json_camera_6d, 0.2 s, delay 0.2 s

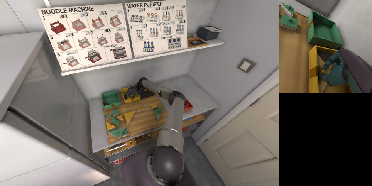R -78 36 1077, 0 67 74, -98 -15 14, 2, tips 16 34 125, 16 58 126, 7 44 68, -10 41 61, -21 40 55. Base. Camera 1698, 0 -67 -74
{"arm": {"position": [-0.078, 0.036, 1.077], "rotation": [-0.204, 0.730, -0.653, -0.979, -0.151, 0.138], "gripper": 0.002, "thumb": [0.016, 0.034, 0.125], "index": [0.016, 0.058, 0.126], "middle": [0.007, 0.044, 0.068], "ring": [-0.010, 0.041, 0.061], "little": [-0.021, 0.040, 0.055]}, "base": [0.000, 0.000, 0.000]}

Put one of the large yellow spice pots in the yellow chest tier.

{"arm": {"position": [-0.078, 0.036, 1.077], "rotation": [-0.203, 0.729, -0.654, -0.979, -0.150, 0.136], "gripper": 0.005, "thumb": [0.016, 0.031, 0.125], "index": [0.016, 0.061, 0.126], "middle": [0.007, 0.044, 0.068], "ring": [-0.010, 0.041, 0.061], "little": [-0.021, 0.039, 0.056]}, "base": [0.000, 0.000, 0.000]}
